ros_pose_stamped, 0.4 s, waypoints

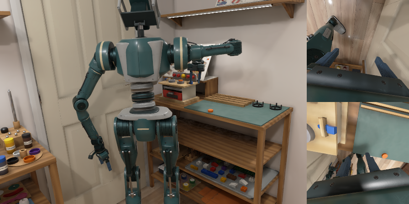R 372 -304 1041, -8 10 -99, -30 -95 -8, 45. L 130 327 514, 14 -14 -98, 72 70 0, 110. Base. Camera -1325 -215 1387, 95 12 -28, 11 -99 -6
right_pose: {position: {x: 0.3716, y: -0.3044, z: 1.0408}, orientation: {x: -0.986, y: 0.152, z: 0.048, w: 0.045}}
right_gripper: {position: 0.0454}
left_pose: {position: {x: 0.1304, y: 0.3274, z: 0.5138}, orientation: {x: 0.387, y: 0.917, z: -0.038, w: 0.092}}
left_gripper: {position: 0.1100}
base: {forward: 0.0000, left: 0.0000, turn_left: 0.000}

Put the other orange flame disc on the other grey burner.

right_pose: {position: {x: 0.2529, y: -0.3878, z: 0.9596}, orientation: {x: -0.969, y: 0.204, z: 0.130, w: 0.043}}
base: {forward: -0.0001, left: 0.0001, turn_left: 0.000}
